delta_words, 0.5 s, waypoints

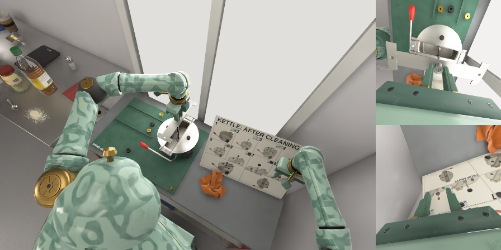R 412 790 238, 2 100 1, -87 1 49, 38. L -25 710 487, 0 100 0, 49 0 87, 22. Base. Camera 966, 2 85 53, 100 -2 0

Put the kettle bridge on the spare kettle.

R right 0 L right 11 down 14 near 7 tipaway 0 close 21 B500500500
